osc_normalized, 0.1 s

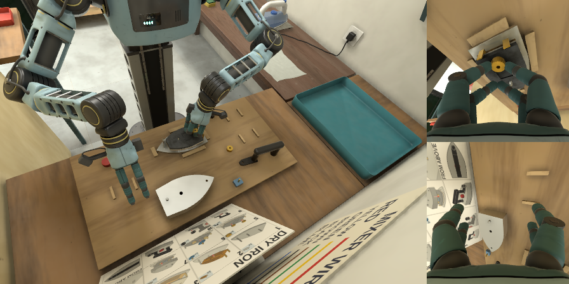R 534 -269 934, 43 -3 -90, -90 -2 -43, 112, tips 19 -64 131, 19 64 131, -19 64 131, -19 -64 131. L 396 -21 870, -13 -26 -96, 90 -44 0, 18, tips 19 18 131, 19 -17 131, -19 -7 127, -19 6 127. Base. Camera 803 -249 1507, -42 36 -83, 49 86 13

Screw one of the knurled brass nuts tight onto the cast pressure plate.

[0.000, 0.000, 0.000, 0.000, 0.000, 0.000, -0.99, 0.000, 0.000, 0.000, 0.000, 0.000, 0.000, 0.000, 0.000, 0.000, 0.000, 0.000, 0.000, -0.013, 0.018, 0.002, -0.005, 0.002, -0.349, 0.95, 0.000, 0.000, 0.000, 0.000, 0.000, 0.000, 0.000, 0.000, 0.000, 0.000, 0.000, 0.000, 0.000, 0.000, 0.000]
